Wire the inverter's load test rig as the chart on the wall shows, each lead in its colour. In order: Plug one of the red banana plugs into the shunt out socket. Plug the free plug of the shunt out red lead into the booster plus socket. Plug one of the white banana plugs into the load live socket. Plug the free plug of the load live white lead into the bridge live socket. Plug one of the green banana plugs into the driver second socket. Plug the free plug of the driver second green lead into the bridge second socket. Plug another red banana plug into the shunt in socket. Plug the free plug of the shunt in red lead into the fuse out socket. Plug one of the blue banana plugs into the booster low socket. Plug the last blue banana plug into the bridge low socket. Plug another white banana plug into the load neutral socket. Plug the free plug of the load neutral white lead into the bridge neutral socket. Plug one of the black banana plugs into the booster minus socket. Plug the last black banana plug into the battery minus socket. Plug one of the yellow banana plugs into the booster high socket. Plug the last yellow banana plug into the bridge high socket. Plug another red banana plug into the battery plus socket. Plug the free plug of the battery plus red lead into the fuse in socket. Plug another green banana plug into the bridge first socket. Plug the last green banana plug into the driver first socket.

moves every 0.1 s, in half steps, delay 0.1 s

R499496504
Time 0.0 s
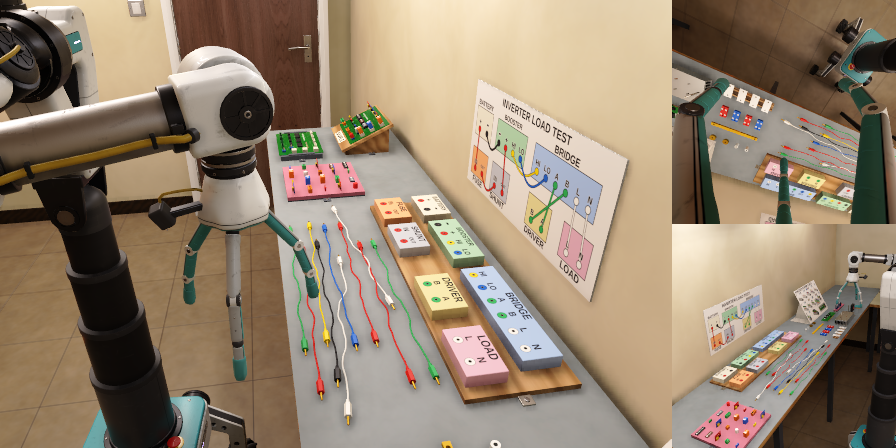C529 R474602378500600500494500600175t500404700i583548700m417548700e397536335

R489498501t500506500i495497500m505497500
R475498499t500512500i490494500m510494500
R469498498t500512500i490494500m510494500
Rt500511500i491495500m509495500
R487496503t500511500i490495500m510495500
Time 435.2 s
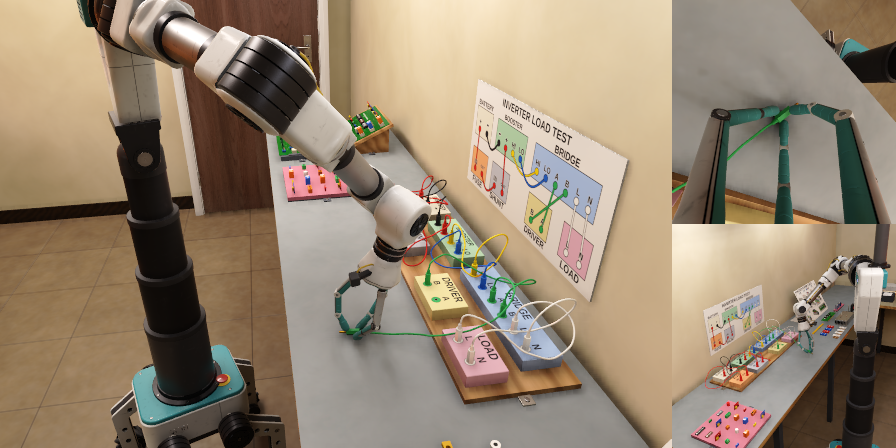C529 R511671454470595507473485595018t500485698i514508698m487507698e481535411

R498502499501500508500i500500502
R498506499503500521500i499500502
R498508499507500532500t500502500i497499500m504498499
R497510500509500536500t500505498i494496497m508495497
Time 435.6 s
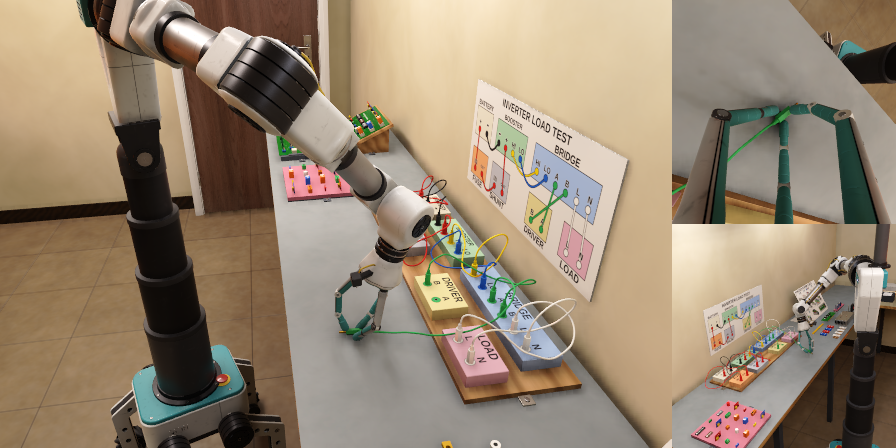C529 R511671454467594507474483595019t500484699i514508699m486508699e482536412

R493510502508500530500t500506498i493496497m509495497
R492508504506500521500
Rt500504500i493496498m508494498
Rt500505499i491495497m509493497
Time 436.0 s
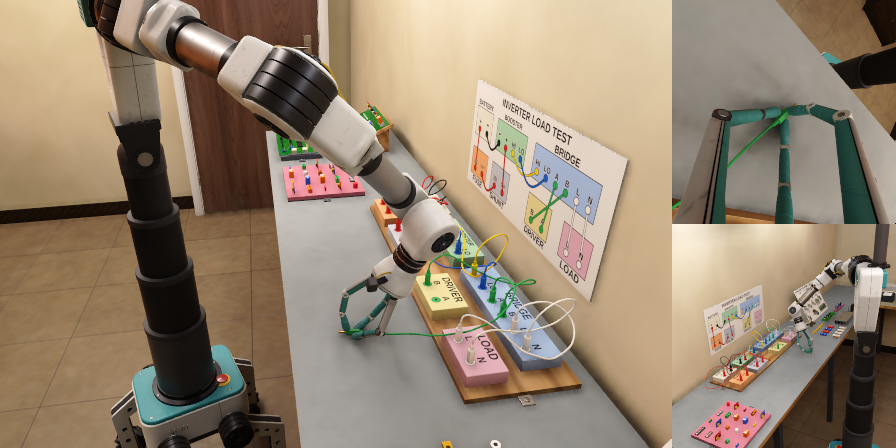C529 R510671454452587511477476594013t500488697i512507698m490507698e488540419

R492500504t500506499i490494496m510492496
R492496504t500507499i488494496m511491496
R492488504t500508498i487493495m512490495
R493478502t500509497i486493494m514490494
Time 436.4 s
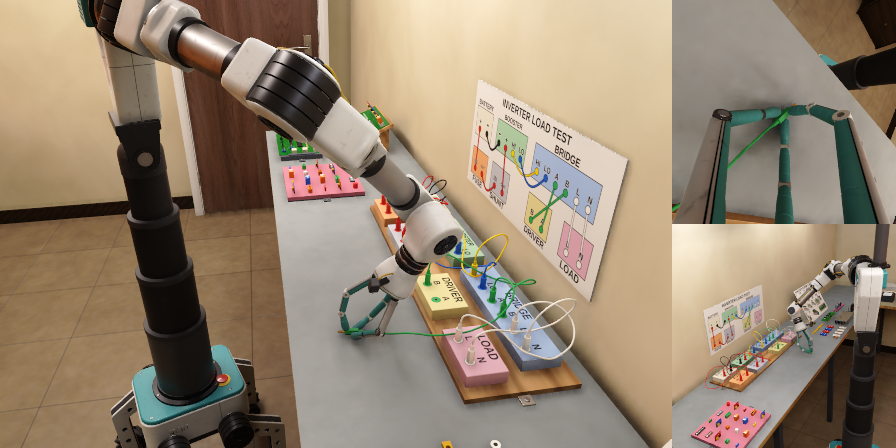C529 R510671454450586511478475594012t500488697i512507698m490507698e489541420

R494464501t500511497i485492494m516490494
R497452500m515490494
R497456500t500510497
hold
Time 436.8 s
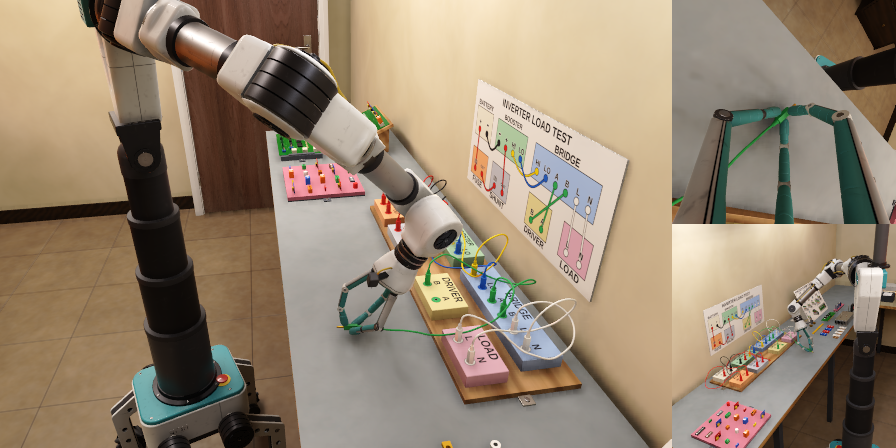C529 R509668454450586512478474594012t500488698i511507698m490506698e487539417

hold
R497492503
hold
hold
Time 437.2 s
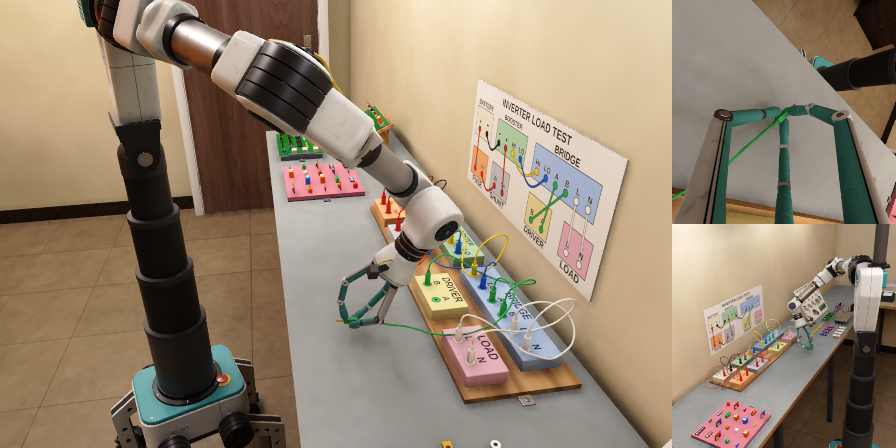C529 R509664454450586512478474594012t500488698i511507698m490506698e486537416

R497492500
R503474503t500508497i487494495m513491495
R510446506499500494500t500507498i489495496m511492496
R519408511495500481500t500506498i490496496m510493496
R527376515491500467500t500505498i491497497m509493496
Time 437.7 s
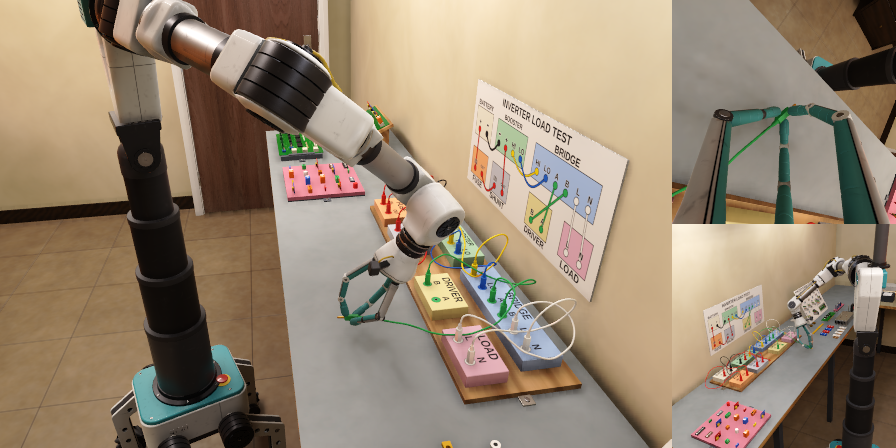C529 R510661455450586512478474594012t500488698i511507698m490506698e485536415

R540362523487500450500i492497497
R555364530484502438500t500505499m508494497
R572386539484502429500t500505499i493497498
R583412544483502426500
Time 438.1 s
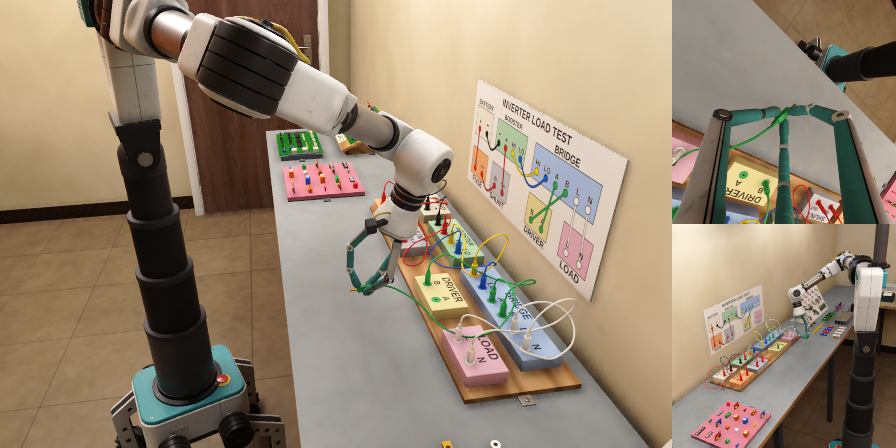C529 R517643457470595506473486595013t500487698i511507698m490506698e475528405

R587440546482502425500
R587464546482502425500
R581486544482502425500
R575506542483500423500t500507498i491496497m510493496
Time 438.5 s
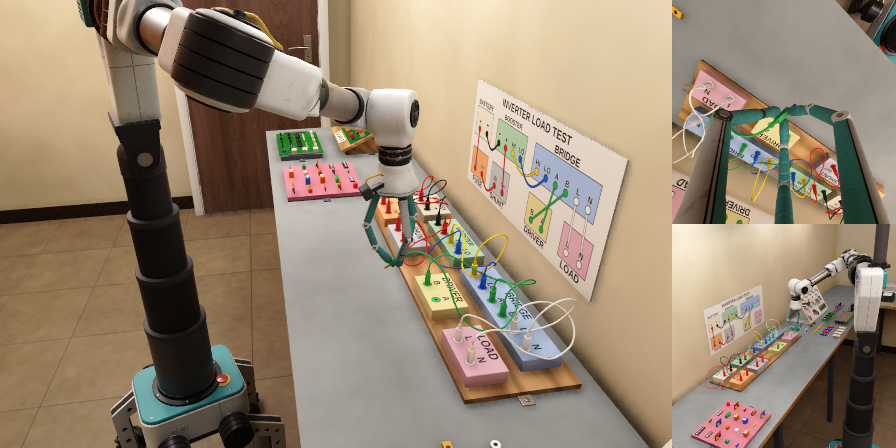C529 R533632462509600496473506596013t500487698i511507699m490506698e470526401

R562526538483500423500t500508497i490495496m511492495e535528527
R550542534483500423500e543540536
R535558529485500425500e550560549
R526572525485500428500
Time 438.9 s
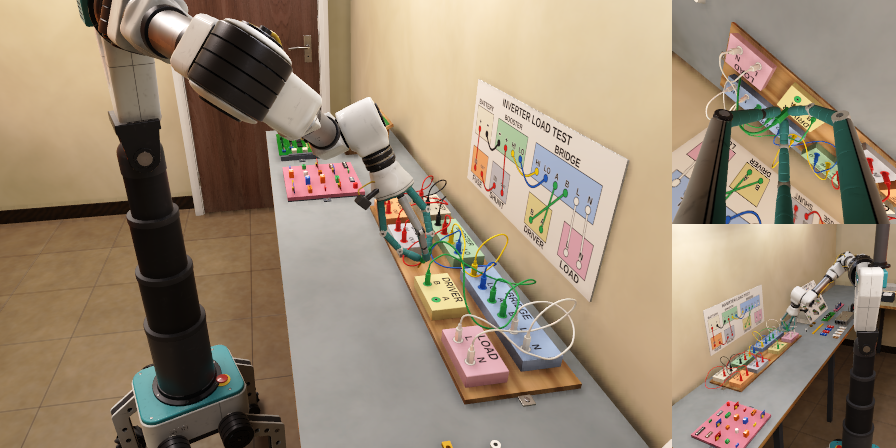C529 R547634467547587486480526595012t500488698i511507698m490506698e475530405

R515578520488498443500
R510574516494498461500
R505564512497498479500t500504500i494498498m507495498
R503552505
